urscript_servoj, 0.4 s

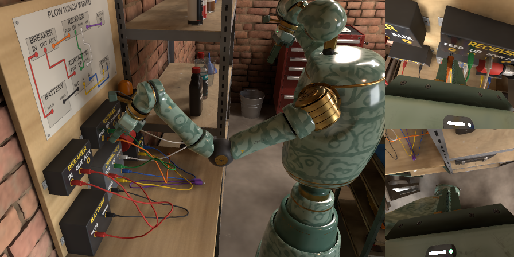R joints 131 36 -67 136 -98 118 -133, 264 -105 418, 32 12 -94, 35 -94 0, 6. L joints 59 17 12 85 47 -123 39, 637 450 278, 62 17 -76, 26 -97 0, 13. Torso joints 355. Base. Camera 64 1118 794, 35 -79 -50, -92 -40 0
servoj([2.2879, 0.6304, -1.1610, 2.3659, -1.7162, 2.0563, -2.3244]) # right
rq_move(241) # right
servoj([1.0259, 0.2998, 0.2171, 1.4788, 0.8158, -2.1512, 0.6793]) # left
rq_move(224) # left
set_torso([0.355])
set_base([0.000, 0.000, 0.0000])

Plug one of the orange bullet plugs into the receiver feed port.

servoj([2.2867, 0.6299, -1.1638, 2.3637, -1.7185, 2.0556, -2.3267]) # right
rq_move(236) # right
servoj([1.0645, 0.3216, 0.1813, 1.3836, 0.7859, -2.0661, 0.6475]) # left
rq_move(255) # left
set_base([0.000, 0.000, -0.0002])
